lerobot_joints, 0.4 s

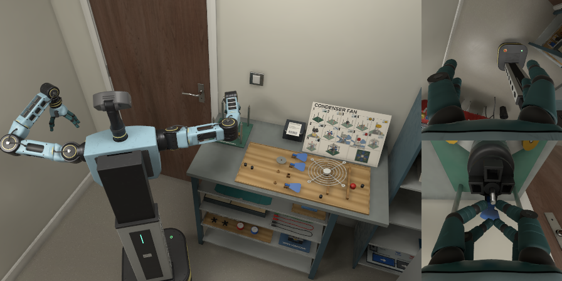R joints 66 99 -72 89 -93 56 108, 457 -626 146, 46 -17 -87, 42 91 4, 11, tips 19 -14 130, 19 13 131, -19 10 130, -19 -4 130. L joints 127 80 -93 121 -65 115 -44, 339 321 314, 0 0 -100, 0 -100 0, 112, tips 19 66 131, 19 -66 131, -19 -66 131, -19 66 131. Torso joints 733. Base. Camera -1145 -244 1457, 72 -10 -69, -18 -98 -4
{"right_j1.pos": 66.3, "right_j2.pos": 98.8, "right_j3.pos": -72.0, "right_j4.pos": 88.9, "right_j5.pos": -92.7, "right_j6.pos": 55.7, "right_j7.pos": 108.0, "right_grip.pos": 10, "right_thumb_x.pos": 18.8, "right_thumb_y.pos": -13.6, "right_thumb_z.pos": 130.2, "right_index_x.pos": 18.6, "right_index_y.pos": 13.3, "right_index_z.pos": 131.3, "right_middle_x.pos": -18.6, "right_middle_y.pos": 10.2, "right_middle_z.pos": 129.6, "right_ring_x.pos": -18.6, "right_ring_y.pos": -4.1, "right_ring_z.pos": 129.6, "left_j1.pos": 127.4, "left_j2.pos": 79.7, "left_j3.pos": -93.1, "left_j4.pos": 121.0, "left_j5.pos": -65.5, "left_j6.pos": 114.8, "left_j7.pos": -43.5, "left_grip.pos": 100, "left_thumb_x.pos": 18.6, "left_thumb_y.pos": 66.1, "left_thumb_z.pos": 131.1, "left_index_x.pos": 18.6, "left_index_y.pos": -66.1, "left_index_z.pos": 131.0, "left_middle_x.pos": -18.6, "left_middle_y.pos": -66.1, "left_middle_z.pos": 131.0, "left_ring_x.pos": -18.6, "left_ring_y.pos": 66.1, "left_ring_z.pos": 131.0, "t1.pos": 732.8, "forward.pos": 0.0, "left.pos": 0.0, "turn_left.pos": 0.0}

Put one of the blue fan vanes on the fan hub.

{"right_j1.pos": 65.8, "right_j2.pos": 98.9, "right_j3.pos": -72.6, "right_j4.pos": 89.1, "right_j5.pos": -92.6, "right_j6.pos": 54.6, "right_j7.pos": 108.1, "right_grip.pos": 12, "right_thumb_x.pos": 18.8, "right_thumb_y.pos": -15.6, "right_thumb_z.pos": 130.3, "right_index_x.pos": 18.6, "right_index_y.pos": 15.9, "right_index_z.pos": 131.2, "right_middle_x.pos": -18.6, "right_middle_y.pos": 12.4, "right_middle_z.pos": 129.4, "right_ring_x.pos": -18.6, "right_ring_y.pos": -6.6, "right_ring_z.pos": 129.4, "left_j1.pos": 127.4, "left_j2.pos": 79.8, "left_j3.pos": -93.1, "left_j4.pos": 121.0, "left_j5.pos": -65.5, "left_j6.pos": 114.8, "left_j7.pos": -43.5, "left_grip.pos": 100, "left_thumb_x.pos": 18.6, "left_thumb_y.pos": 66.1, "left_thumb_z.pos": 131.0, "left_index_x.pos": 18.6, "left_index_y.pos": -66.1, "left_index_z.pos": 131.0, "left_middle_x.pos": -18.6, "left_middle_y.pos": -66.1, "left_middle_z.pos": 131.0, "left_ring_x.pos": -18.6, "left_ring_y.pos": 66.1, "left_ring_z.pos": 131.0, "t1.pos": 732.8, "forward.pos": 0.1, "left.pos": 0.0, "turn_left.pos": 0.0}
